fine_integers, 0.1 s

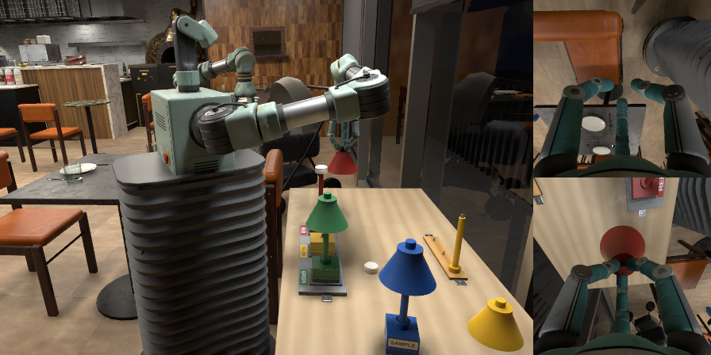R 476 -136 256, 1 0 -100, -37 93 0, 12, tips 0 -12 146, 13 7 146, -13 7 146. L 354 379 288, 0 0 -100, -2 -100 0, 29, tips 0 23 146, 20 -11 146, -19 -11 146. Base. Camera -249 -1108 559, 40 86 -32, 90 -43 -3
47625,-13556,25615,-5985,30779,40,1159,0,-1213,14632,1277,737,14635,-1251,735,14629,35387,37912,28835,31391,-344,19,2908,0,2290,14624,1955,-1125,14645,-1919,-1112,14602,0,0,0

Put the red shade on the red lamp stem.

43107,-16022,30694,-6012,30860,36,42,0,264,13810,-751,-430,13307,760,-400,13270,35382,37909,28842,31405,-344,23,2901,0,2338,14624,1964,-1134,14641,-1923,-1124,14598,-1,1,-1
